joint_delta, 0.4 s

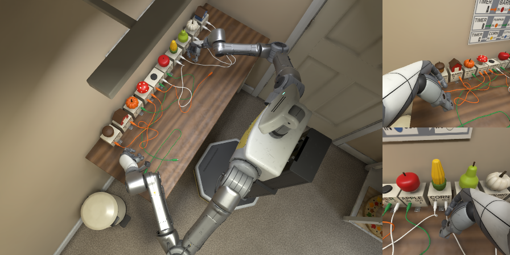R joints 18 54 -25 112 50 -64 71, 615 -312 78, -4 55 -83, 92 -30 -24, 4, tips 17 36 122, 19 65 123, 7 47 80, -11 44 71. L joints 0 69 -1 132 69 -55 53, 520 336 202, 0 -54 -84, -100 0 0, 5, tips 17 -36 122, 18 -66 124, 7 -47 80, -11 -44 72. Torso joints 767. Base. Camera 220 455 1513, 11 -27 -96, -84 -54 6

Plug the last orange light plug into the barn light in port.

R525546491474674538271501t500500500i500499500m500500500r500500500 L500500500500500500500499t500500500i500501500m500500500r500500500 B500500500
